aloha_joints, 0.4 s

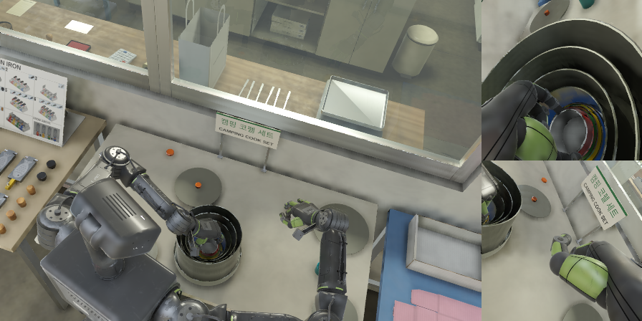R joints 90 62 -83 87 111 -66 -38, 520 -288 250, 0 0 -100, 50 87 0, 3, tips 53 88 73, 21 83 125, 4 128 120, -13 80 122, -35 119 90. L joints 73 20 -101 117 33 -69 74, 380 -48 76, -1 1 -100, -83 56 1, 40, tips 15 -9 125, 15 -82 125, 6 -44 63, -10 -42 56, -22 -42 51. Torso joints 453. Base. Camera -200 -408 1441, 56 27 -78, 55 -83 9
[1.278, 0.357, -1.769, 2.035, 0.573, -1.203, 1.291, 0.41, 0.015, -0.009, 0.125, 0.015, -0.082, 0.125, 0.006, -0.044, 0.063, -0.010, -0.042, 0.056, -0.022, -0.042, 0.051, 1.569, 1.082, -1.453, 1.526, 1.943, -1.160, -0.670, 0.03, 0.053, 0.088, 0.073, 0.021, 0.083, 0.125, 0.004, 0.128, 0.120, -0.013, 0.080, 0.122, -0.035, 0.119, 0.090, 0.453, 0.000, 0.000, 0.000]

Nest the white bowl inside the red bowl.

[1.287, 0.359, -1.761, 2.044, 0.585, -1.211, 1.289, 0.47, 0.015, -0.004, 0.125, 0.016, -0.087, 0.125, 0.006, -0.044, 0.063, -0.010, -0.043, 0.056, -0.021, -0.041, 0.052, 1.569, 1.082, -1.453, 1.526, 1.943, -1.160, -0.670, 0.03, 0.053, 0.088, 0.073, 0.021, 0.083, 0.126, 0.004, 0.128, 0.120, -0.013, 0.080, 0.122, -0.035, 0.119, 0.090, 0.453, 0.000, 0.000, 0.000]
